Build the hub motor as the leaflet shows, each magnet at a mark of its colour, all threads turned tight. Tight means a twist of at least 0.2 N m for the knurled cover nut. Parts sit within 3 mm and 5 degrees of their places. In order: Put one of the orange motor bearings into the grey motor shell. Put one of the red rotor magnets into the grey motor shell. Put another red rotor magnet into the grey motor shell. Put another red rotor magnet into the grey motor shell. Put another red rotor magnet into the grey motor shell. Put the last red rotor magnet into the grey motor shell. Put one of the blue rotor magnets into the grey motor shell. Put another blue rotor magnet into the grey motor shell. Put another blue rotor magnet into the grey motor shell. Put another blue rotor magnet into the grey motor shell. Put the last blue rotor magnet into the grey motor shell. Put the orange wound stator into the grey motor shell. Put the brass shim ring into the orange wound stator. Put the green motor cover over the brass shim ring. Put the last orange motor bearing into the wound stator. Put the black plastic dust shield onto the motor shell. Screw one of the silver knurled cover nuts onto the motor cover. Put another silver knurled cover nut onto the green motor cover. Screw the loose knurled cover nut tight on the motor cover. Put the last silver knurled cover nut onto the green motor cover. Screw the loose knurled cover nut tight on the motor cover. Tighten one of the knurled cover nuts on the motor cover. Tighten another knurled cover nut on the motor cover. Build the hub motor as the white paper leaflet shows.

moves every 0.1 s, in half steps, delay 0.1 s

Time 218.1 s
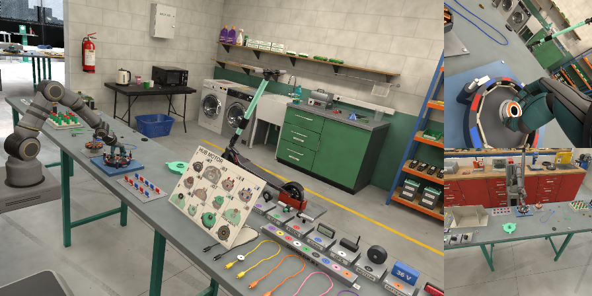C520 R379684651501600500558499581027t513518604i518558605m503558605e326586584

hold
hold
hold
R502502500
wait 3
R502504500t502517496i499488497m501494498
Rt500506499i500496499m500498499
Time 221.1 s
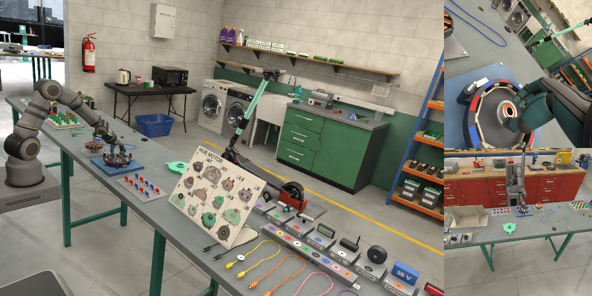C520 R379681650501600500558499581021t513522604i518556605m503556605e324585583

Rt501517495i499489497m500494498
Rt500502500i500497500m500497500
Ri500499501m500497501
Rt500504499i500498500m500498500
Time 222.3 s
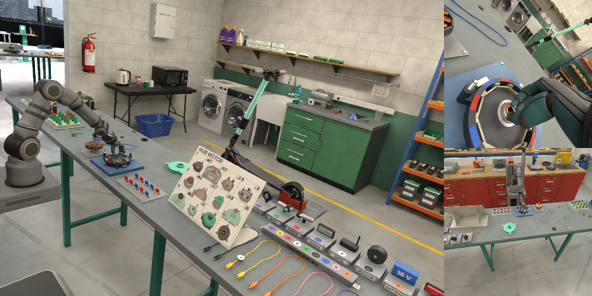C520 R379683650501600500558499581010t512528604i517550605m503551605e325585583

R500518500
R502520500
R502524500t501502500
R502526500
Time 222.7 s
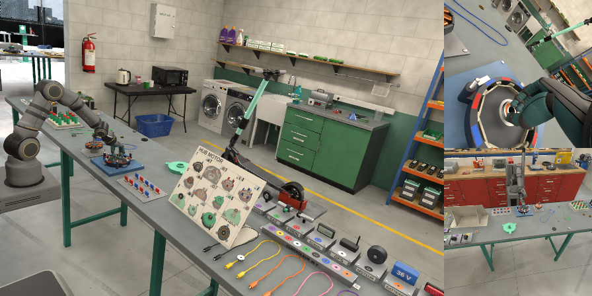C520 R379684650501600501558499581012t512526604i517550605m503551605e327586583

R502528500t501508498i500498499m500499500
R502530500
R502532500
R502534502
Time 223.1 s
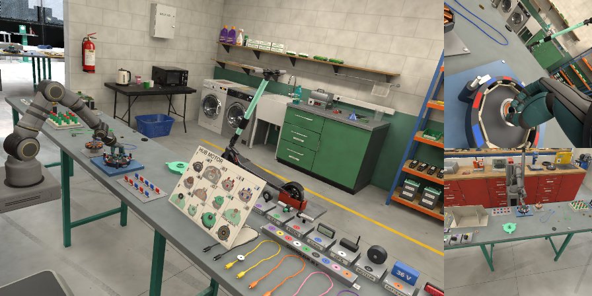C520 R379685650501600501558498581010t512527604i517548604m504549604e328586583

R502534502i500499500
R504502504500500500500
R502502502498500502500
hold
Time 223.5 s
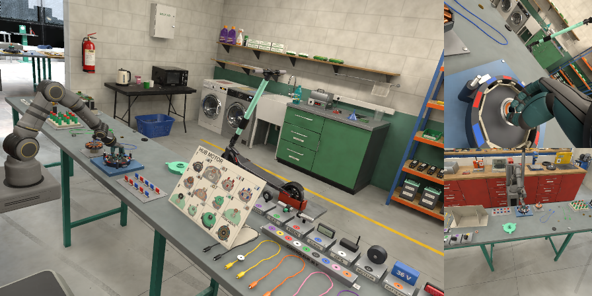C520 R379685650501600501558499581009t512527604i518548604m504549604e327586583

hold
hold
hold
R502500502500498500500
R502480502t501506499i500501501
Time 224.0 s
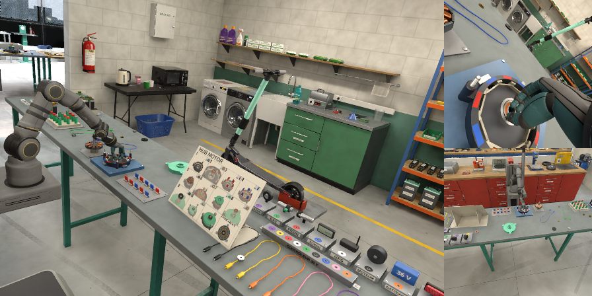C520 R379685650500600501559499581009t512527604i517547604m504549604e327586583

R502458502t501501500i500504501m500503501
R502438502t500496500i500507501m500506501
R500432500t500492501i500507501m500506501
R500450498
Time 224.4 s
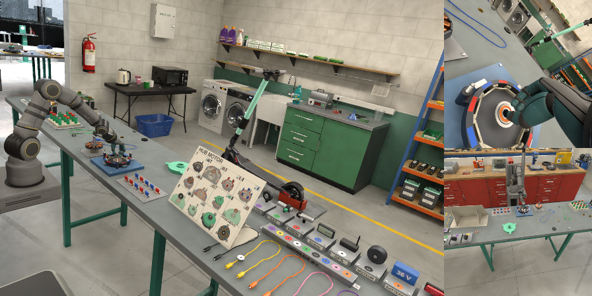C520 R379678650500600501558499582015t513526604i517553605m503554605e323584582

R500470498498500500500
Rt500499500
hold
hold
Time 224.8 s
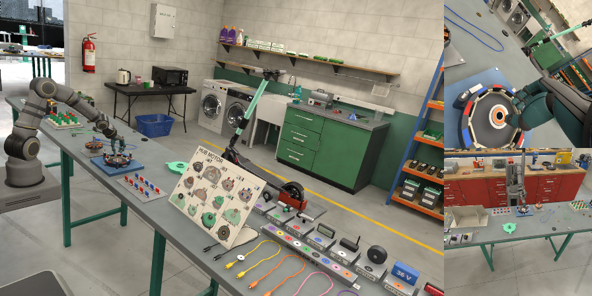C520 R379674650500600500558500582020t513523605i517555605m503556605e320583581

hold
R502486500
R502474500
R502464500
R500464498
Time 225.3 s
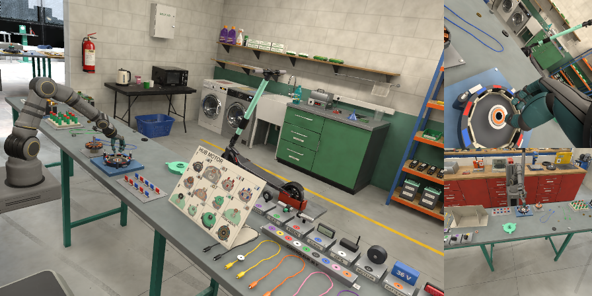C520 R379672650500600500558500582020t513523604i517555605m503556605e319583580

R502474498
hold
hold
hold
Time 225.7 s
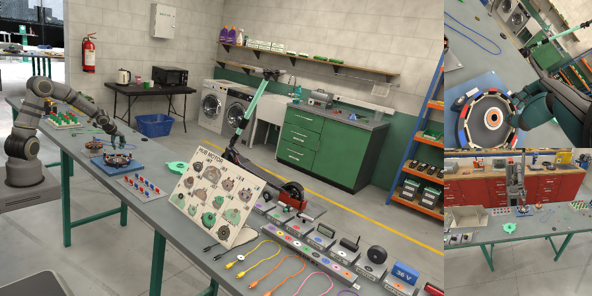C520 R379668650500600500558500582020t513523604i517555605m503556605e318582579

hold
Rt500499500i500502500
Rt500492502i501510502m500505501
Rt500480502i502522502m501516502
Rt500472500i502525500m501527501
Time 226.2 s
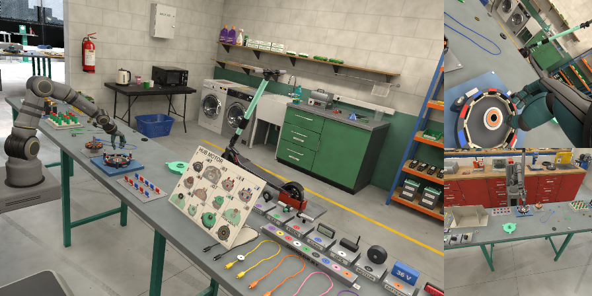C520 R379668650500600500558500582036t513515606i518567608m504562607e318582579

Rt500474497i502523497m502528499
hold
Rm501509498
hold
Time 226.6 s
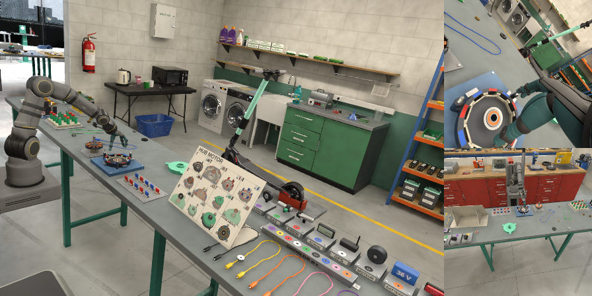C520 R379668650500600500558500582081t513490604i520587605m505589606e318582579

hold
R513498479500502500500t500505501i500495500m500495500
R528498455500504500500t500511501i500489500m500489500
R548498420500508500500t500513501i500490500m500488500
R563498395500510500500t500512500i500494499m500488500
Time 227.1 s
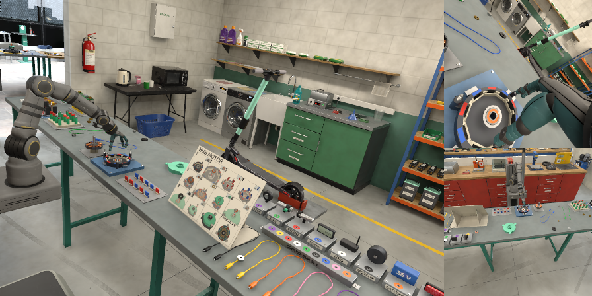C520 R381668647500600500559500581070t513497605i520578607m505582605e319581576

R572500378500510500500t500511500i500493499m500488500
R577500368500512500500t500512500i500490500m500488500
R579500364500512500500t500512500i500489500m500488500
R579502364500512500500t500511500i500488500m500488500
